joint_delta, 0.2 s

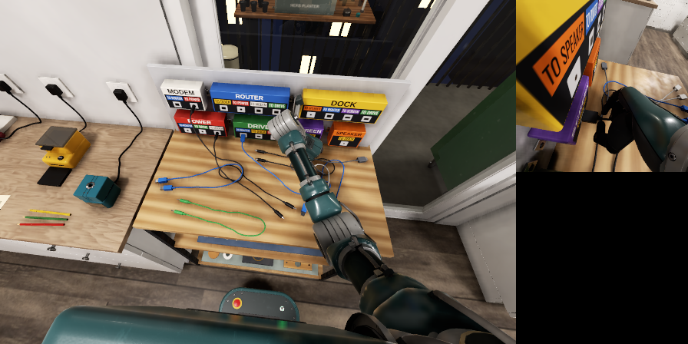R joints 34 1 -28 72 -21 -103 129, 629 -122 53, 42 3 -91, -20 -97 -13, 5, tips 17 32 106, 18 61 107, 7 44 69, -10 41 60, -21 40 55. Torso joints 758. Base. Head 6 57. Camera 123 5 665, 54 5 -84, 10 -100 0

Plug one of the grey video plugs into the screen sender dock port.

R500500500499500501500515t500490501i499511501m500500504r500499505l500500503 B500500500
